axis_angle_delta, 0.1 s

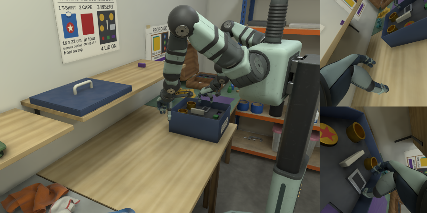R 418 -178 149, 6 -29 -95, 98 18 1, 48, tips 12 9 104, 20 69 105, 5 70 106, -9 34 55. L 399 242 221, 0 0 -100, -84 54 0, 66, tips 13 1 105, 20 -78 105, 5 -79 105, -8 -34 55. Base. Camera -215 1062 693, 57 -72 -39, -79 -62 0

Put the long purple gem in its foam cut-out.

right position: 0.2 0.0 1.8; gripper: 4.6; thumb: 0.0 0.1 0.0; index: 0.0 -0.1 0.0; middle: 0.0 -0.1 0.0; ring: 0.0 0.0 0.0
left position: 0.0 0.0 0.0; rotation: 0.95 -0.31 0.00 0.1; gripper: 6.7; thumb: 0.0 0.0 0.0; index: 0.0 0.0 0.0; middle: 0.0 0.0 0.0; ring: 0.0 0.0 0.0
base: 0.0 0.0 0.0
